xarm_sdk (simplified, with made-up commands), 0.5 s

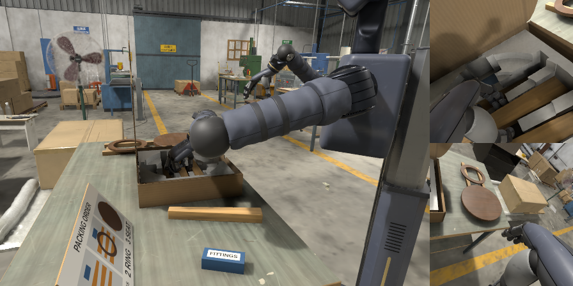R 448 -248 266, 0 0 -100, 100 0 0, 96, tips 15 -12 123, 21 106 124, 4 106 125, -13 107 122, -28 104 102. L 577 168 35, 6 -24 -97, -72 -68 12, 39, tips 15 -20 124, 23 -74 126, 6 -74 125, -10 -41 60, -22 -40 55. Base. Camera 44 923 428, 44 -85 -30, -88 -47 3
right.set_servo_cartesian([447.5, -248.1, 266.5, -180.0, 0.0, 90.0])
right.set_gripper_position(850)
right.move_thumb(14.9, -12.0, 123.1)
right.move_index(21.1, 105.6, 124.2)
right.move_middle(3.9, 106.3, 125.3)
right.move_ring(-12.5, 106.7, 121.6)
right.move_little(-28.2, 104.3, 102.2)
left.set_servo_cartesian([576.6, 167.8, 34.8, 172.7, -12.6, -45.2])
left.set_gripper_position(345)
left.move_thumb(15.1, -20.0, 124.4)
left.move_index(23.4, -74.2, 125.6)
left.move_middle(6.4, -73.8, 125.4)
left.move_ring(-10.0, -41.1, 60.5)
left.move_little(-22.0, -40.0, 54.8)
base.move(0.0, 0.0, 0.0)

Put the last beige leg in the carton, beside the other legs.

right.set_servo_cartesian([447.3, -248.2, 266.5, -180.0, 0.0, 90.0])
left.set_servo_cartesian([576.1, 167.6, 79.9, 172.6, -12.6, -45.2])
left.set_gripper_position(347)
left.move_thumb(15.2, -19.7, 124.5)
left.move_index(23.4, -73.7, 125.6)
left.move_middle(6.4, -73.5, 125.3)
left.move_ring(-9.9, -40.5, 65.0)
left.move_little(-20.6, -38.8, 59.4)
